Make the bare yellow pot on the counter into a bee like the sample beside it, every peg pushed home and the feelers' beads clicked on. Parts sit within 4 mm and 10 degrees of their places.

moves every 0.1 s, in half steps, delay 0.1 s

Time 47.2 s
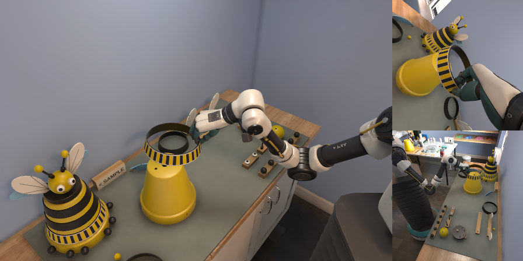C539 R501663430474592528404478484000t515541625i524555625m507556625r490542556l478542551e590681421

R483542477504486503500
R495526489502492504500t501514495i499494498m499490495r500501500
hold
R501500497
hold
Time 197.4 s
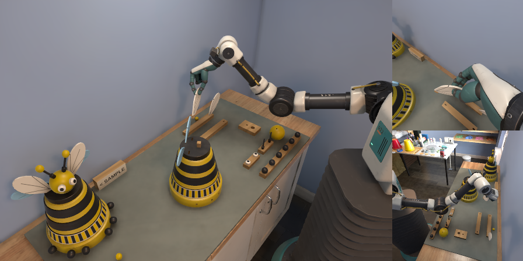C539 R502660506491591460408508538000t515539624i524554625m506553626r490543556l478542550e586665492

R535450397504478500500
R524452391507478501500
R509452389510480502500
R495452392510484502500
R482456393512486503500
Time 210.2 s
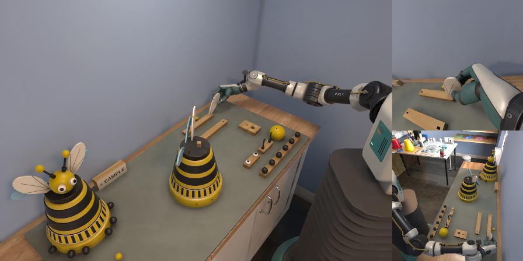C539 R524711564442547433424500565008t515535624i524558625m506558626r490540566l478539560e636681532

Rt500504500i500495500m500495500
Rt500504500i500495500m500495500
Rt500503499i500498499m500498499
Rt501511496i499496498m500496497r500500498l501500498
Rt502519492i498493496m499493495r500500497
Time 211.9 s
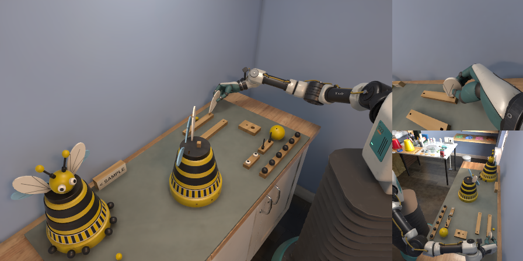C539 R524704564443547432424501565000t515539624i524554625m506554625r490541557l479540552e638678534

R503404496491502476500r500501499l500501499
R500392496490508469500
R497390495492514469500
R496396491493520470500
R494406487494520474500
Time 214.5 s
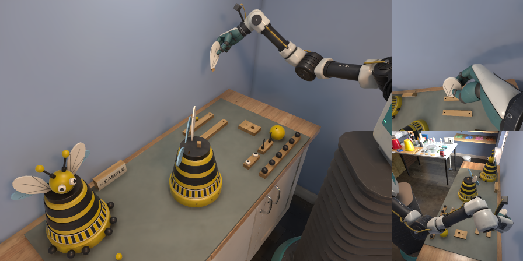C539 R523641562449558437443532576000t515539624i524554625m506554625r490542556l478541551e621644530

hold
hold
hold
hold
hold
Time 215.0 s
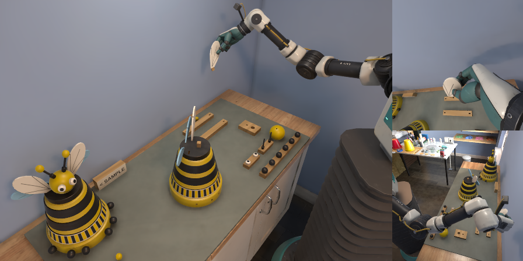C539 R522641562449558436443533576000t515539624i524554625m506554625r490542556l478541551e621642530

B500501499
B501505498
B503511496
B504516493
R499494489500500500500 B505521491
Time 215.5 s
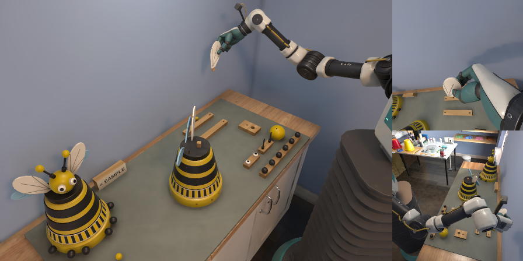C539 R523641561448558437444533576000t515539624i524554625m506554625r490542556l478541551e621642528

B507526489
B508530487
B509534485
B510539483
B511543482
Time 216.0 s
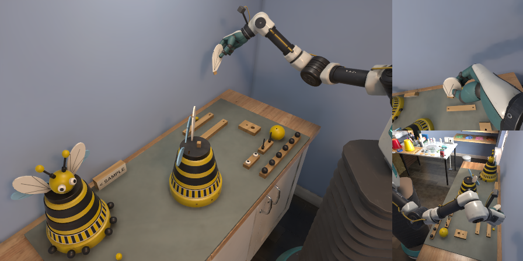C539 R525641551445557439448533579000t515539624i524554625m506554625r490542556l478541551e622642515

B513547480
B514550478
B515554476
B515557476
Rt503519492i497490496r500501499l500501500 B516560474
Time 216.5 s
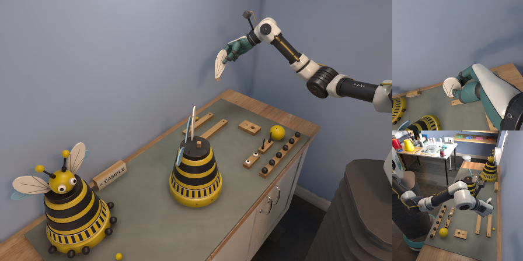C539 R528641535440557444454533583000t515539624i524554625m506554625r490542556l478541551e621642493

B517563473
R502494495 B518565472
B518567471
B519568470
B520570470
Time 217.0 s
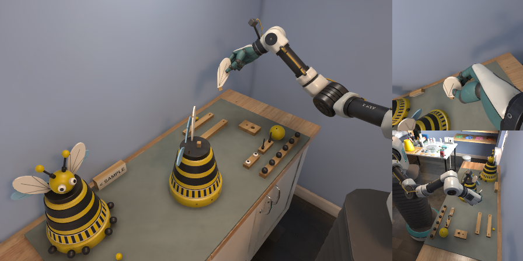C539 R530640514435557451463533587000t515539624i523554625m506554625r490543556l478542551e618642463

B520570470
B520572469
B520572469
B519571469
B519571469
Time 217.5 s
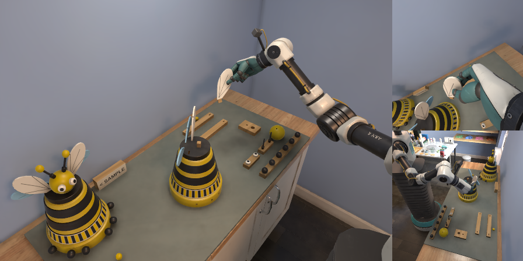C539 R529640491429557459474533591000t515539624i523554625m506554625r490543556l478542551e611642429

B519570470
B520570470
Rt502518493 B519567471
B518566471
B517563473
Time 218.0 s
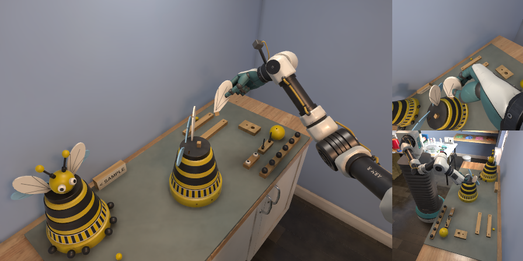C539 R526640468425557467484533593000t515539624i523554625m506554625r490543556l478542551e600642398

B517561474
B516559474
B515555476
B514552478
B513548479
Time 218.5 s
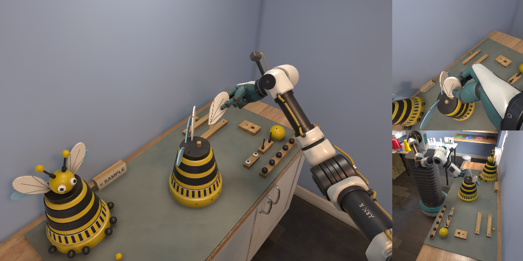C539 R521640448422558475494533594000t515539624i523554625m506554625r490543556l478542551e585642368

B512545480
B511541483
B509537484
B508532486
B507527488
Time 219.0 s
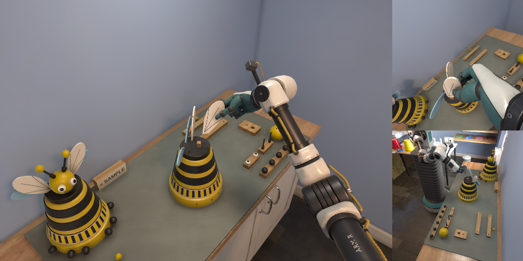C539 R516640436421558480500533594000t515539624i523554625m506554625r490543556l478542551e576642351

B506523490
B505518492
B503513495
B502508497
hold
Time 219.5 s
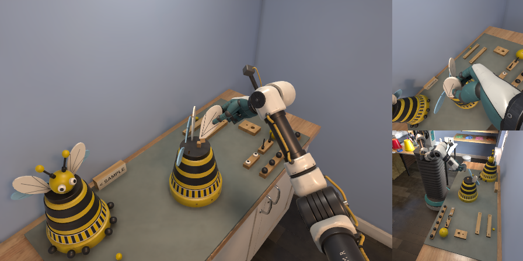C539 R514641431420558482503533594000t515539624i523554625m506554625r490543556l478542551e572642345

hold
hold
hold
hold
hold
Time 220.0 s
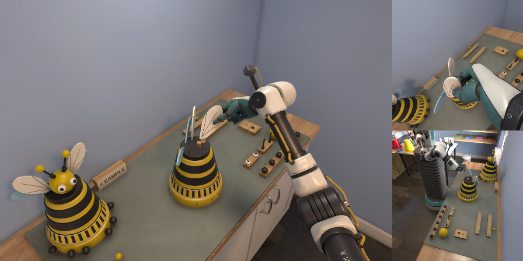C539 R515641432420557483503533594000t515539624i523554625m506554625r490543556l478542551e571642345

hold
hold
hold
hold
R493498490497508499500
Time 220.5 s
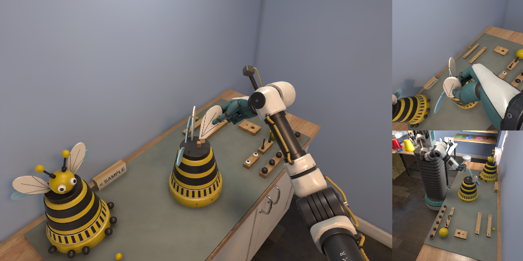C539 R514641431420557482503533594000t515539624i523554625m506554625r490543556l478542551e571642345

R486500485494518496500
R482502480492526493500
R482498482491532491500
R486496480491538491500
R489494481491540491500
